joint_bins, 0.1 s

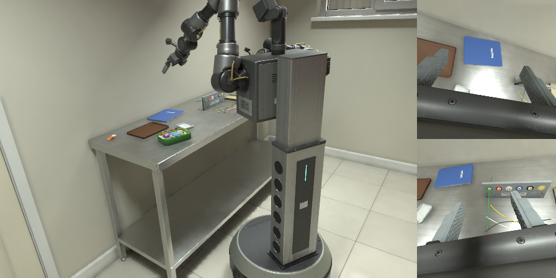R joints 88 32 -69 130 -65 -39 -48, 550 -42 1102, 68 58 -44, 66 -75 3, 70. L joints 169 -15 146 139 27 -15 13, 491 363 1198, 77 19 -61, 40 -89 22, 110. Torso joints 695. Base. Camera -1147 873 1485, 85 -36 -39, -41 -91 -6

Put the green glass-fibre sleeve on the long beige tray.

121 120 124 119 131 117 124 141 128 128 128 128 128 128 128 255 128 128 128 128
